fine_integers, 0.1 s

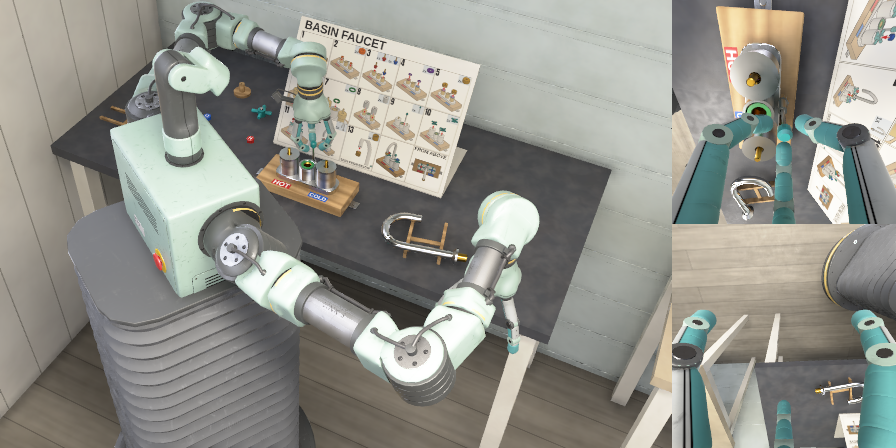R 376 -455 1107, 0 0 -100, 0 100 0, 142, tips 0 -82 147, 71 41 147, -71 41 147. L 444 251 966, 5 -3 -100, 42 91 -1, 28, tips 0 22 147, 19 -11 146, -19 -11 146. Base. Camera -341 -1050 2205, 39 59 -71, 85 -52 3
37575,-45487,110718,-1,-31397,5,14210,0,-8186,14667,7072,4082,14673,-7072,4081,14673,44396,25122,96633,6599,30151,-303,2773,0,2200,14692,1866,-1098,14639,-1893,-1109,14636,0,0,0

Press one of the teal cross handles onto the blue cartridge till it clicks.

37575,-45480,110719,-2,-31404,12,14210,0,-8180,14669,7068,4079,14675,-7068,4078,14675,44270,25548,100113,6470,30191,-295,3975,0,2798,14690,2466,-1398,14639,-2373,-1393,14637,11,-9,-5
